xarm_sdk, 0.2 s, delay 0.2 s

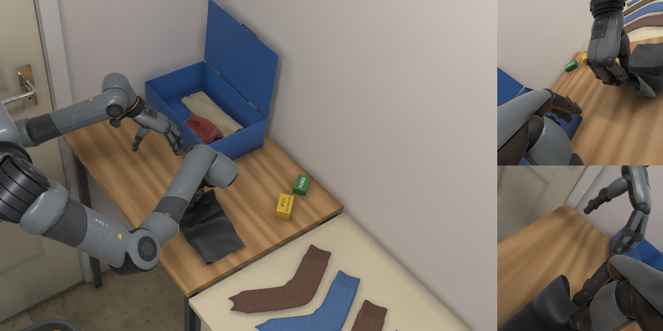R 566 -36 864, 1 5 -100, 1 100 5, 0, tips 15 36 123, 24 49 125, 6 50 125, -13 47 121. L 536 125 921, -1 -1 -100, -87 50 1, 96, tips 17 13 121, 29 -106 123, 6 -107 125, -18 -107 121. Base. Camera -67 -1134 2242, 42 57 -70, 84 -54 7
right.set_servo_cartesian([565.5, -36.0, 863.7, 177.1, 0.4, 179.5])
right.set_gripper_position(0)
right.move_thumb(15.1, 36.3, 123.2)
right.move_index(23.7, 49.2, 124.5)
right.move_middle(5.6, 50.3, 124.7)
right.move_ring(-12.6, 47.3, 120.9)
left.set_servo_cartesian([536.4, 124.8, 921.5, 179.7, -0.6, -119.9])
left.set_gripper_position(850)
left.move_thumb(17.1, 13.2, 121.3)
left.move_index(29.1, -105.9, 123.3)
left.move_middle(5.6, -107.2, 124.7)
left.move_ring(-18.0, -107.2, 120.9)
base.move(0.0, 0.0, 0.0)

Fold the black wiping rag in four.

right.set_servo_cartesian([565.0, -58.0, 882.4, 173.4, 0.0, 179.5])
right.move_thumb(20.4, 65.2, 110.7)
right.move_index(21.8, 32.3, 117.0)
right.move_middle(5.6, 41.1, 119.4)
right.move_ring(-13.0, 47.2, 120.9)
left.set_servo_cartesian([536.3, 124.4, 921.8, 179.7, -0.6, -119.9])
left.move_thumb(17.0, 13.2, 121.3)
left.move_index(29.4, -105.8, 122.9)
left.move_middle(5.6, -106.7, 124.2)
left.move_ring(-18.4, -106.4, 121.1)
base.move(0.1, 0.0, 0.0)
